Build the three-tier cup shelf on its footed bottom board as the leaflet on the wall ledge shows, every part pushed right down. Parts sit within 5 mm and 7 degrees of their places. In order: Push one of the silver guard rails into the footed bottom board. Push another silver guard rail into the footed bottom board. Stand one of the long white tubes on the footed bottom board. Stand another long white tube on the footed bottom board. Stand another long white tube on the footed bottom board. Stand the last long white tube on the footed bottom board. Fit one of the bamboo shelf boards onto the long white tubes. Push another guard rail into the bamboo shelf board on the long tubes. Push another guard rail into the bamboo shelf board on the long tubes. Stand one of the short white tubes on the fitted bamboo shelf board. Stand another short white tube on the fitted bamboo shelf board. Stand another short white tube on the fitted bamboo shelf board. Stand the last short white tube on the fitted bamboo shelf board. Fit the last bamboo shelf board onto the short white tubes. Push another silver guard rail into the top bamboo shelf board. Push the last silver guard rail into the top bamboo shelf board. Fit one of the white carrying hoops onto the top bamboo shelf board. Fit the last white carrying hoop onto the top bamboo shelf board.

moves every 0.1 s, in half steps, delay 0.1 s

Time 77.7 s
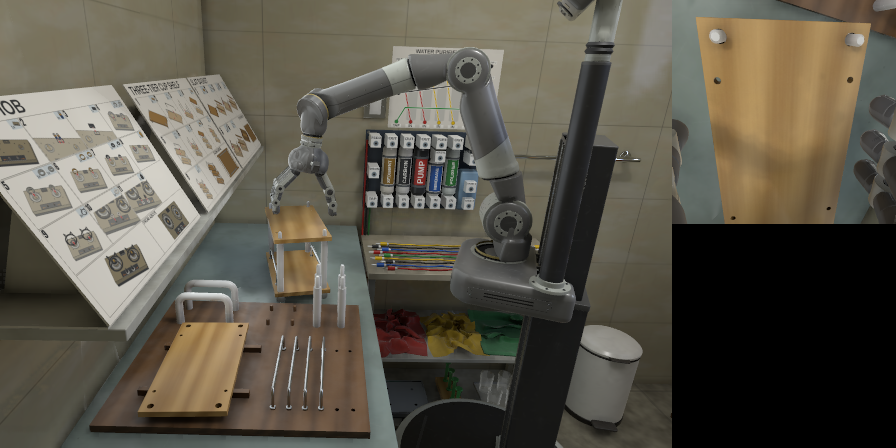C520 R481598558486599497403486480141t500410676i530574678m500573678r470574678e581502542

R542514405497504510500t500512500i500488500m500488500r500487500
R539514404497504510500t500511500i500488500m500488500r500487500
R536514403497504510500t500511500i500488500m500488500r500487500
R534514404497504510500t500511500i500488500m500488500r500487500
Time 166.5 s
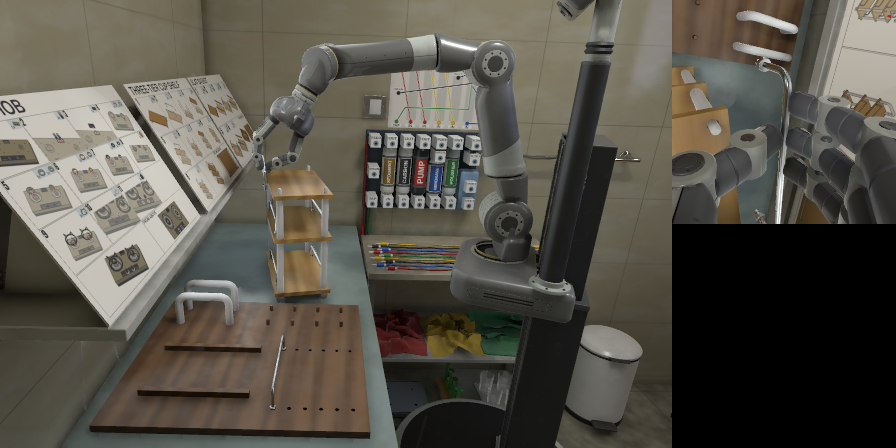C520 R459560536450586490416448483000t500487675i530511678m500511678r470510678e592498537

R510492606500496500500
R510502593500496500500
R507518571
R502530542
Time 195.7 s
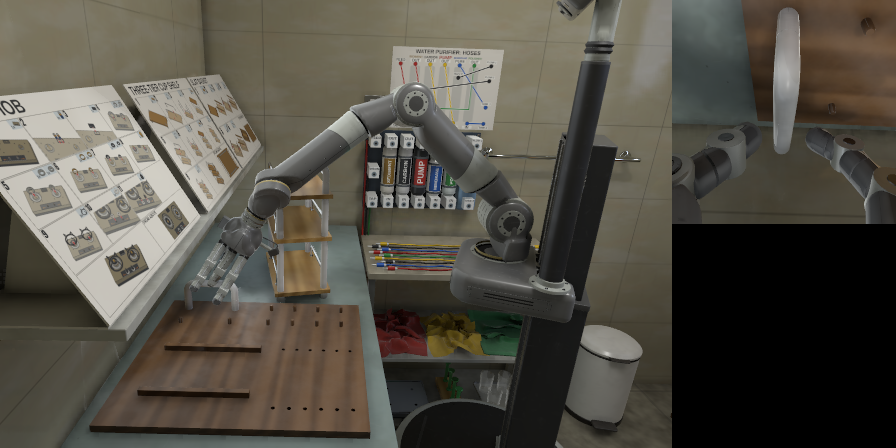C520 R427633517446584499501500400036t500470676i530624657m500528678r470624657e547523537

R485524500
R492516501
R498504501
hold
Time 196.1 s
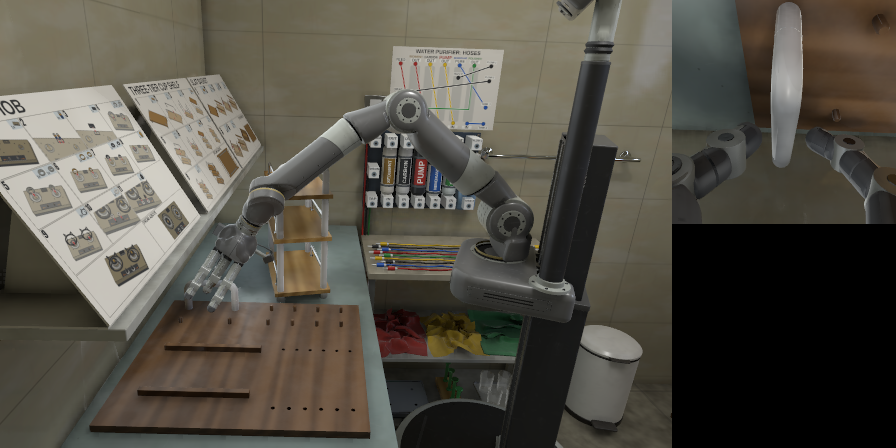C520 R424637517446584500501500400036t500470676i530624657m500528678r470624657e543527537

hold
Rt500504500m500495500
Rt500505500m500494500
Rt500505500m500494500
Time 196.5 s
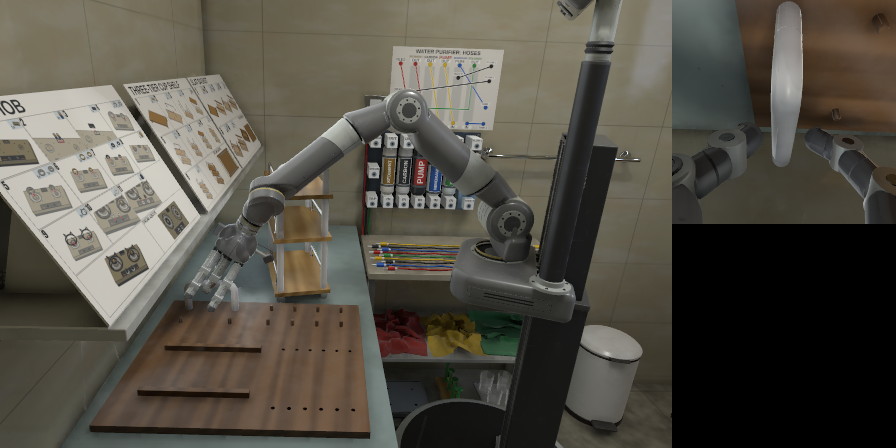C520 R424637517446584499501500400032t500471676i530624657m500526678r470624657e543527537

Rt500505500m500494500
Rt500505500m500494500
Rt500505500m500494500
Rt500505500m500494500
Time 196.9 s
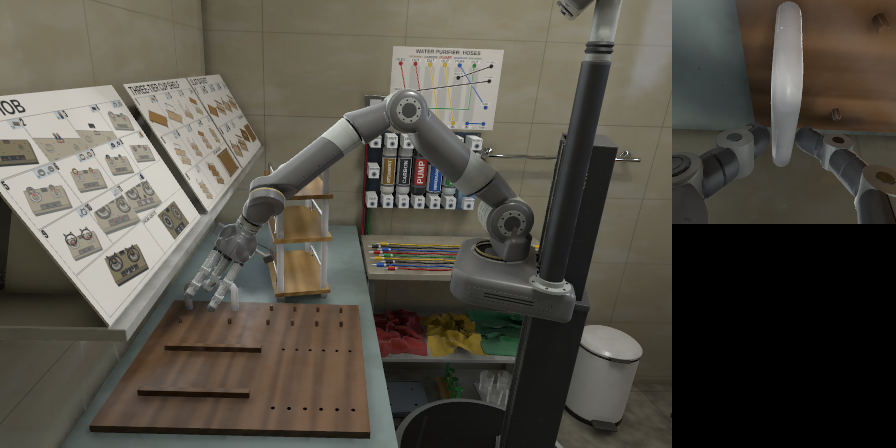C520 R424637517446584499501500400019t500477676i530624657m500519678r470624657e543527537

Rt500505500m500498500
Rt500505498i500499501m500492496r500499501
Rt500509496i500493506m500483493r500495504
R500496500t500513494m500476489r500493506
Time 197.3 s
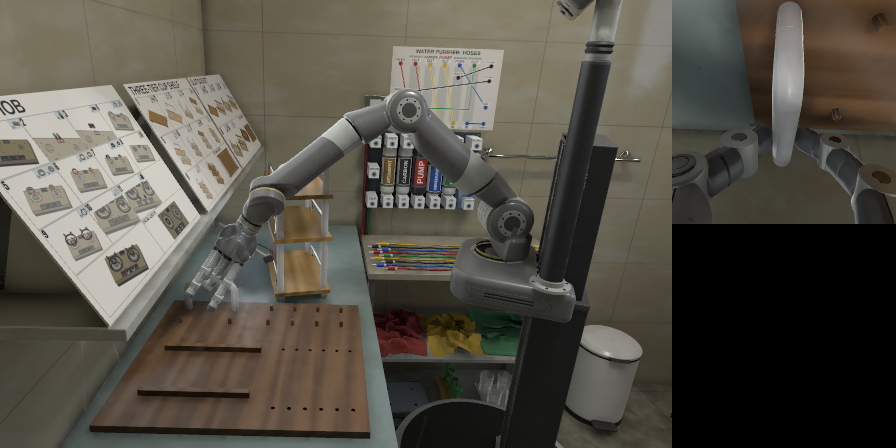C520 R424637517446584499501500400014t500480676i530624658m500517678r470624657e544527537

R503472501i500492506m500478490r500492506
R513448499t500514494i500492506m500478490r500492506
R548446500i500492506r500492506
R579454498501500497500i500492505r500492505
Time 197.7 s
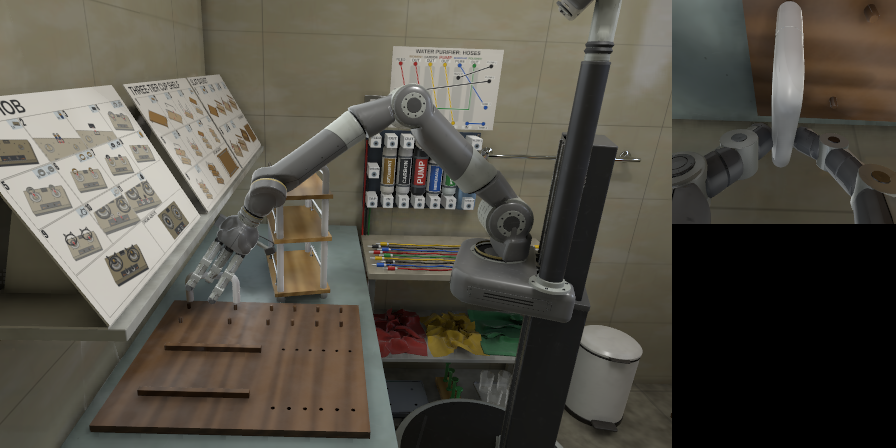C520 R426630517446584499501500400013t500480675i530614666m500516678r470614665e546524537

R580442496506498493500t500513495i500492505r500492505
R568424492511498489500i500492505r500492505
R552410490513496484500i500492505r500492505
R540402488514496481500i500493504r500492504
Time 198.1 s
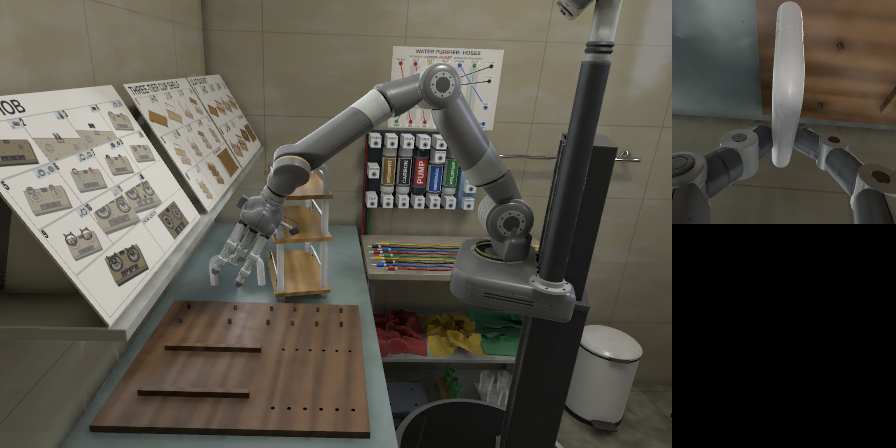C520 R443616516450587503502505400013t500480675i530604672m500516678r470605671e561512536

R536398488514496481500r500492504
R535398486514496481500
R535398486515496483500
R536400488515496483500
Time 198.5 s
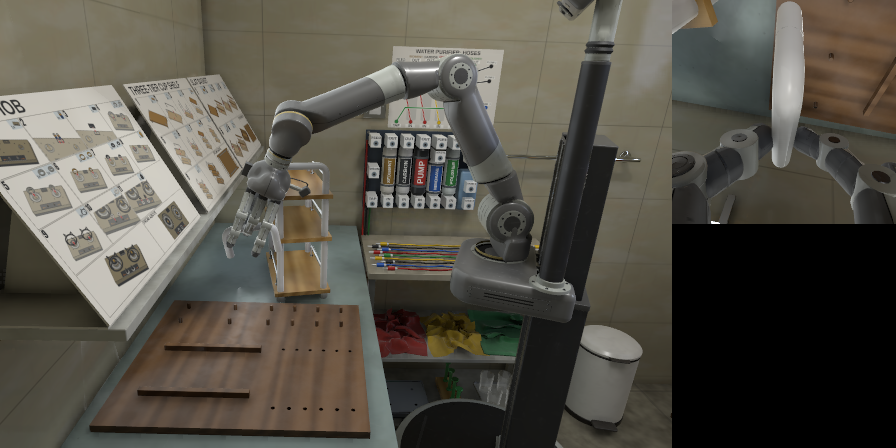C520 R452593514461591511507515401013t500480675i530599675m500516678r470596676e569507535

R535400490516496481500i500498500r500499501
R534398493516496481500
R532398498515498483500i500498501
R530398505513498484500
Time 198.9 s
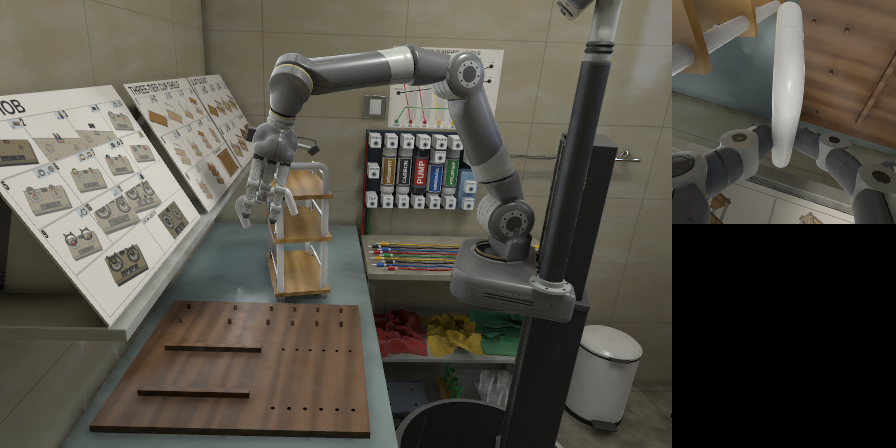C520 R460571512472594520514525404013t500480675i530596675m500516678r470595676e572505531

R526398515513496484500
R522400528513496484500
R515406542511496485500
R507414555510496487500
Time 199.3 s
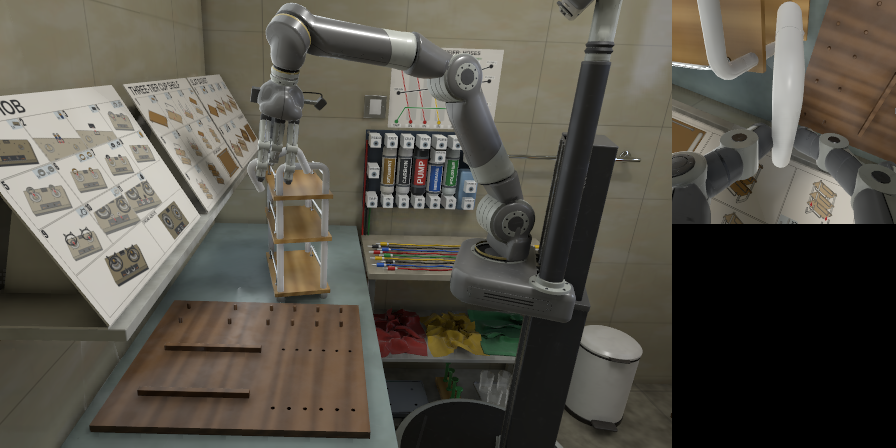C520 R466549517481594527520531407013t500480675i530596676m500516678r470595677e570506528

R497426572507498491500
R491438585504498494500
R486452594501498497500
R485462601498498501500
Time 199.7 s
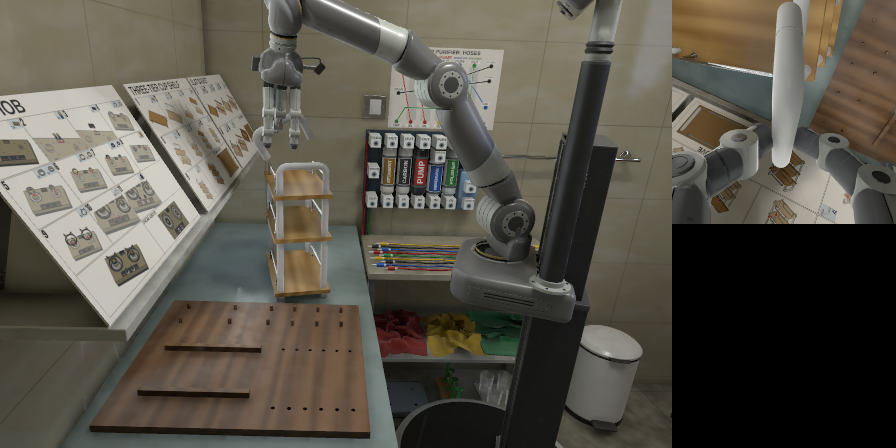C520 R465533533486594530525533409013t500480675i530596676m500516678r470595677e563511528

R486476605493498503500
R490486610490498506500
R496498612489498511500
R500506608486498514500
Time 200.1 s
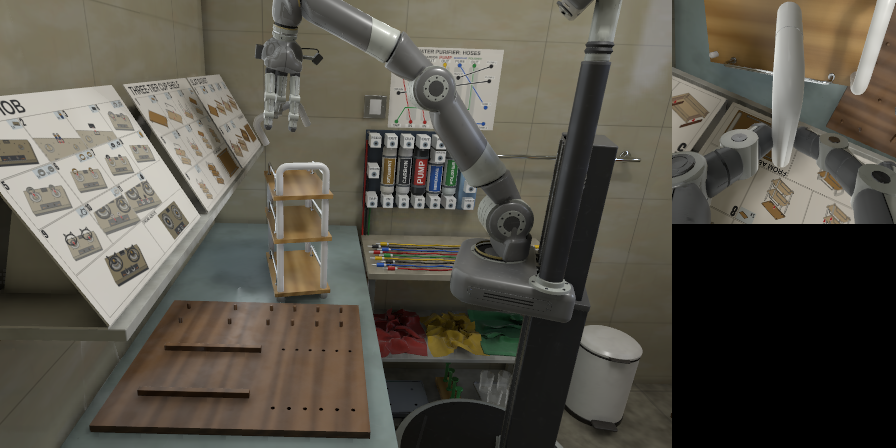C520 R462529557482596524526528407013t500480675i530596676m500516678r470595677e559513537

R507518603482498518500
R510530604479498522500
R513536602477498524500
R514542598477498524500
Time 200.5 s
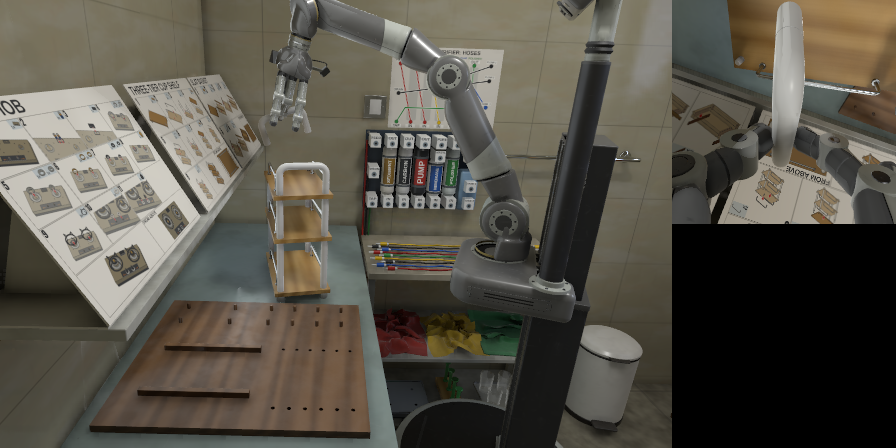C520 R463534580469595510524517404013t500480675i530596676m500516678r470595677e572507551

R513546596476498525500
R513548596476498525500
R514550587479498522500
R513552568483500518500
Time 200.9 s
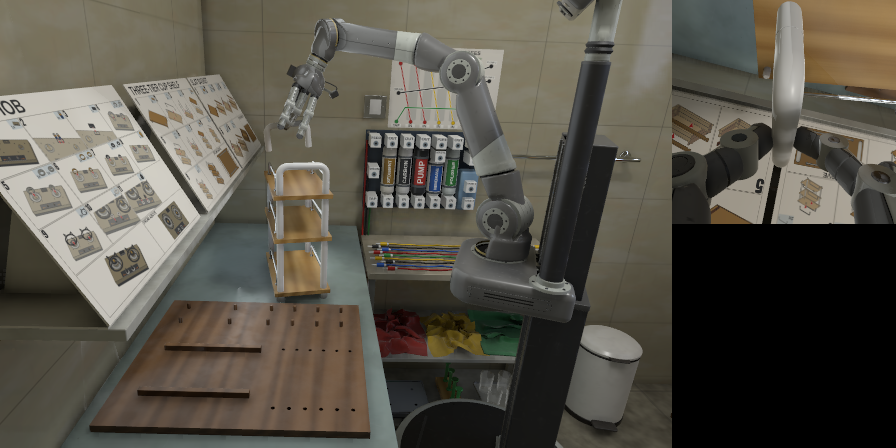C520 R466544601453588493523504403013t500480675i530596676m500516678r470595677e583504560

R506552536491500510500
R503546512
R500528500499500503500
hold
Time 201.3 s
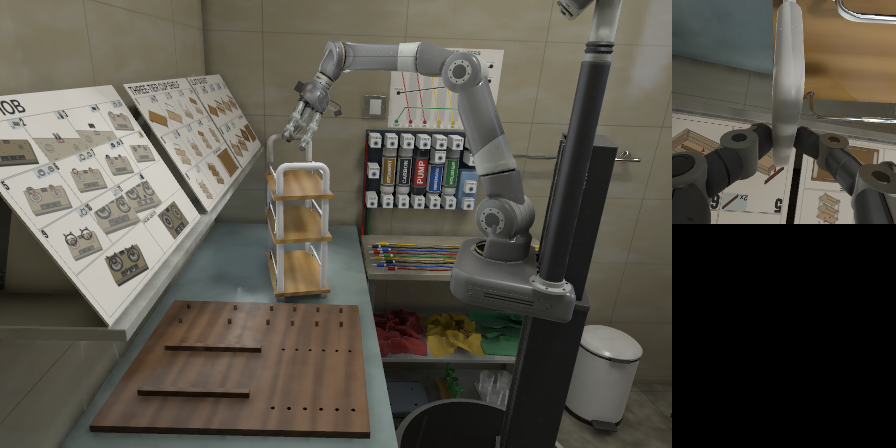C520 R467555608448584487524500403013t500480675i530596676m500516678r470595677e586504564

hold
hold
R498508501
R498518501501498497500
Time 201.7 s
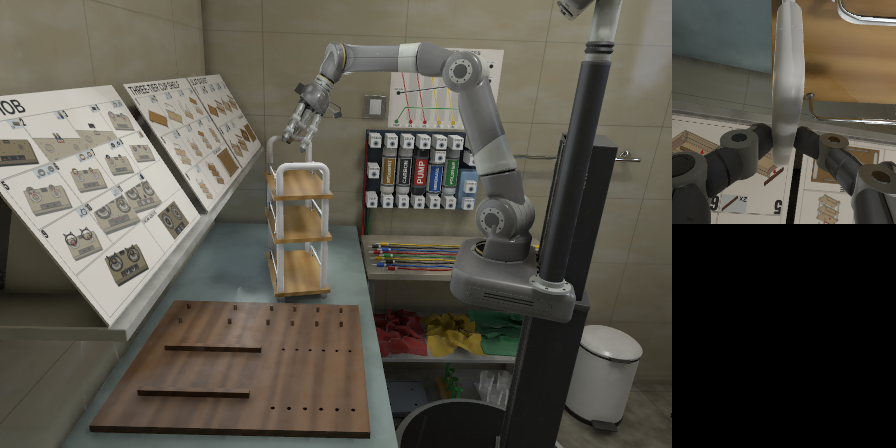C520 R467555608447584487524499403013t500480675i530596676m500516678r470595677e587504564

R498524501
R498524501500500500500
R502522499
R502520499
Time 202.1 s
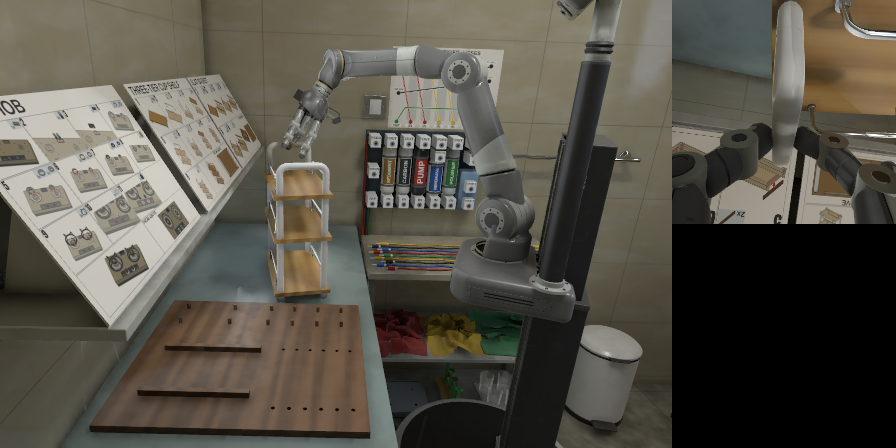C520 R467560608448585487524499403013t500480675i530596676m500516678r470595677e586504565

R500514500
hold
hold
R500502500t500507498m500488496
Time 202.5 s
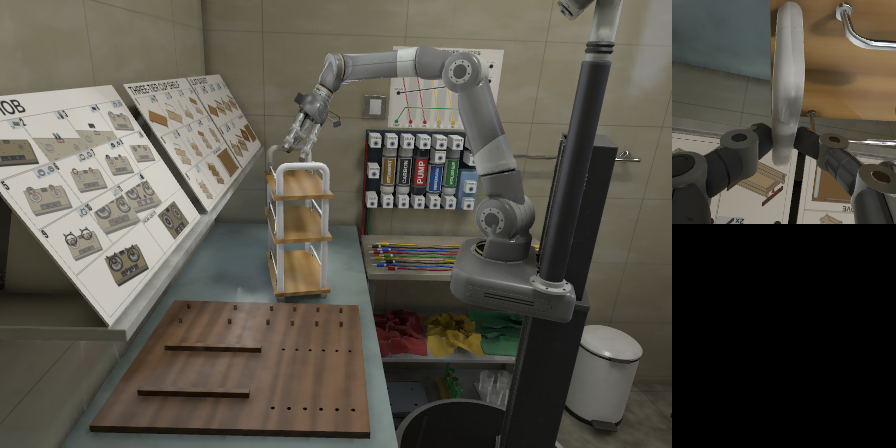C520 R467562608448584487524500403013t500480675i530596676m500516678r470595677e586504565

R500500500t500499500m500499500
Rt500498500m500501500
Rt500498500m500503500
Rt500497500m500503500
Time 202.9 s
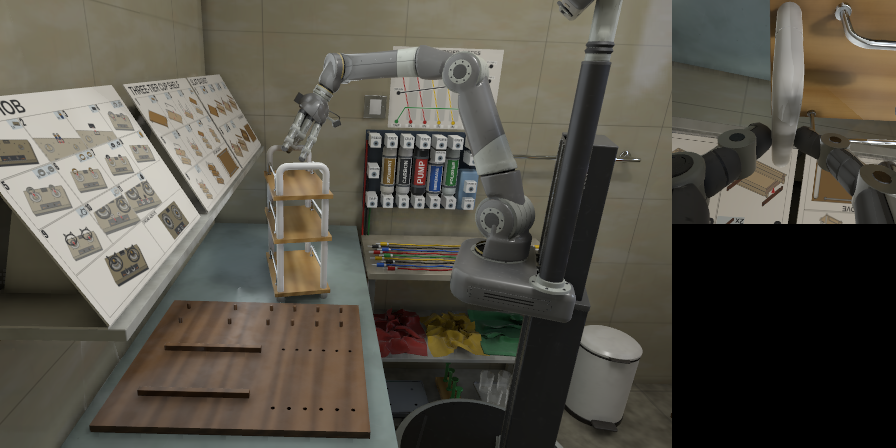C520 R467562608448584487524499403016t500478676i530596676m500518678r470595677e586504564

R501496502t500492500i500508496m500509500r500509496
R514476503t500484500i500517490m500516500r500517491
R531456507t500487500i500517490r500521487
R549448508i500516489r500516489
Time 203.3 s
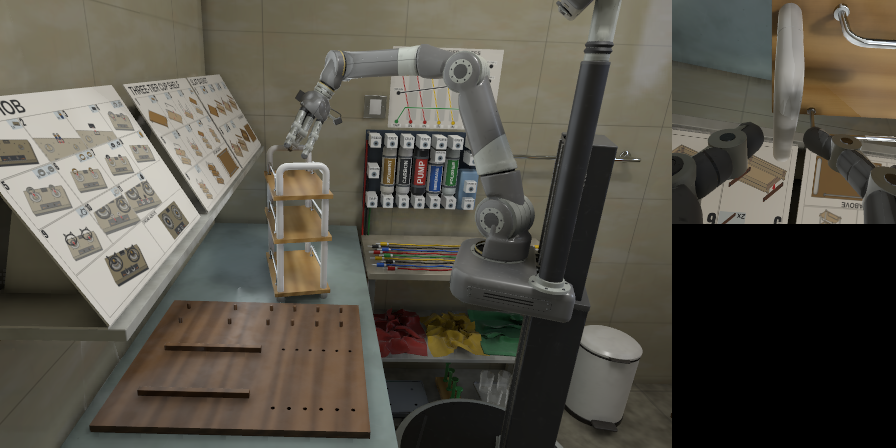C520 R469559608448584487524500403038t500468676i530607670m500530678r470607671e587504564

R559454508i500513490r500512490
R567468505i500510492
R570480502r500505496
R562488503i500503497r500503497e539488480
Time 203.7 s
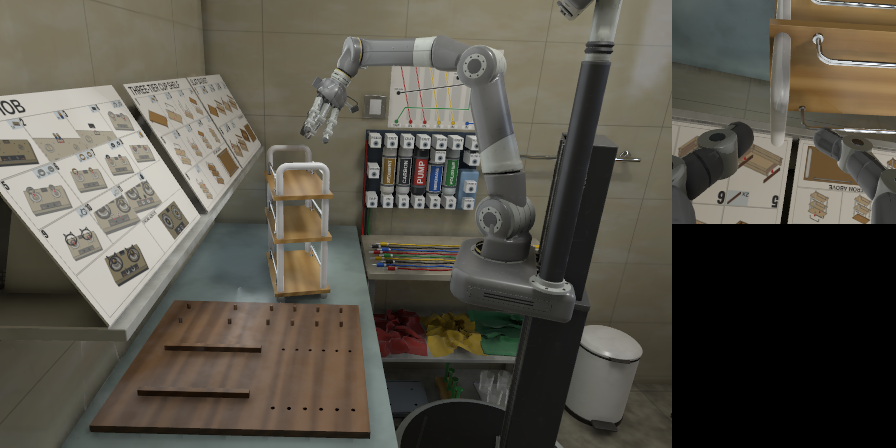C520 R482550610448584487524500403049t500463676i530623659m500535678r470618663e595500559

R544492502e535494495
R533494502r500505496e529496503
R527494502r500503497e523496504
R515496500e512498504
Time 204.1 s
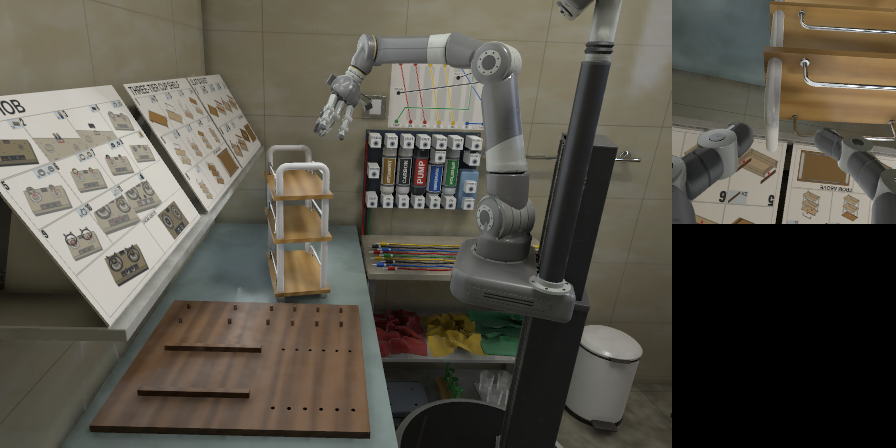C520 R492548610448584487524500403049t500463676i530624657m500535678r470619662e603498556

R504498498r500505496
Rr500507493
R500500500
Rr500505496
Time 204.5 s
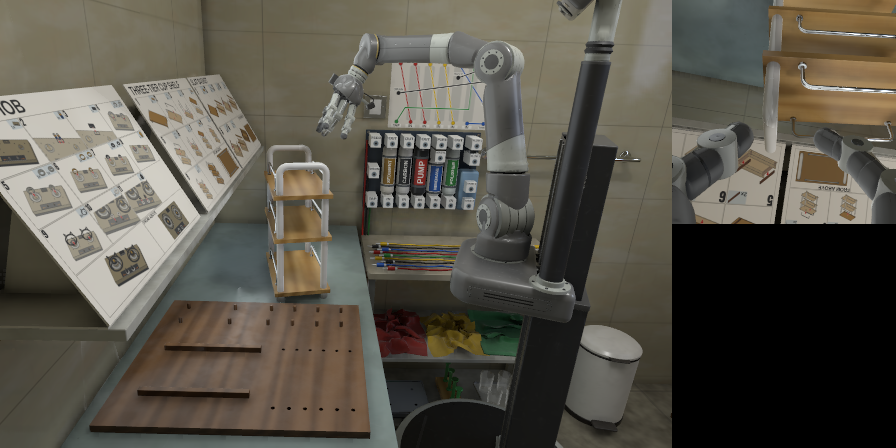C520 R493548610448584487524500403049t500463676i530624657m500535678r470620661e605498556

Rr500503497
hold
Rr500505496
Rr500505496
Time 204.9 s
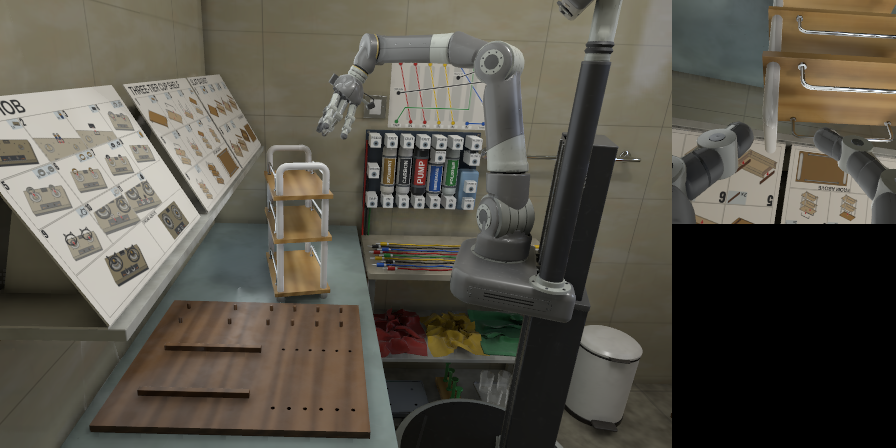C520 R493548610448584487524500403049t500463676i530624657m500535678r470619662e605498556

hold
Rr500503497
hold
hold
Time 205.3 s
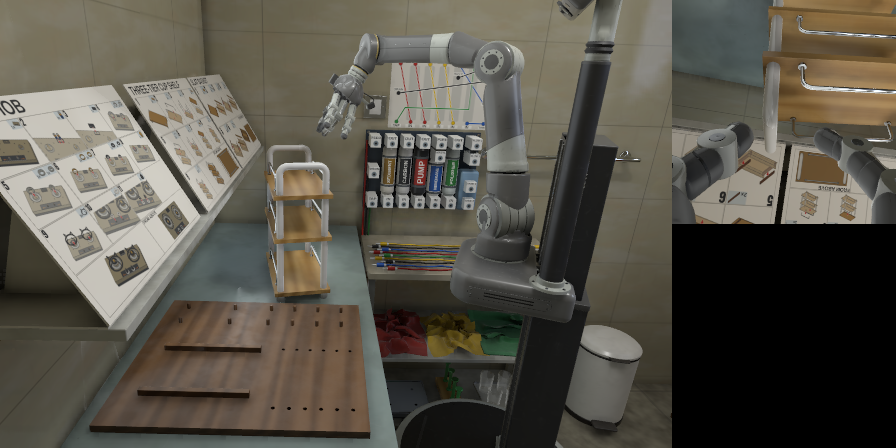C520 R493548610448584487524500403049t500463676i530624657m500535678r470624658e605498556

hold
hold
hold
hold
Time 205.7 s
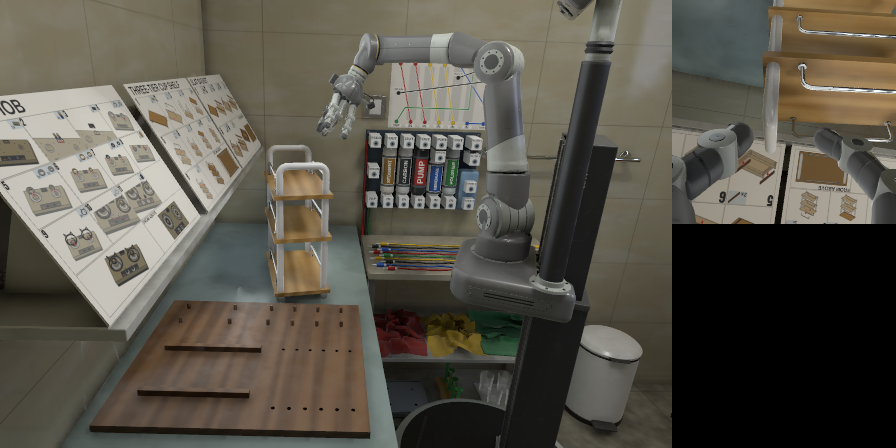C520 R493548610448584487524500403049t500463676i530624657m500535678r470624657e605498556

done
